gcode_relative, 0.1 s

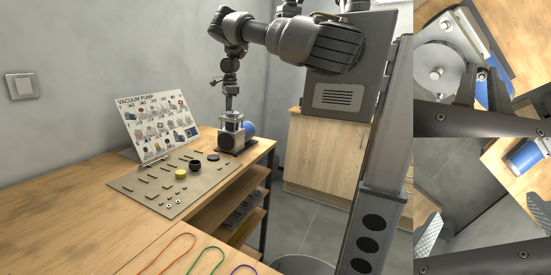R 338 -302 532, 0 0 -100, 53 85 1, 110. L 513 -80 195, 0 0 -100, 68 -73 0, 15. Base. Camera -8 886 444, 53 -78 -34, -83 -56 0

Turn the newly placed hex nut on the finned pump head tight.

T2 G91 G1 X0.0 Y0.0 Z0.0 A0.0 B0.0 C0.0 S8.2
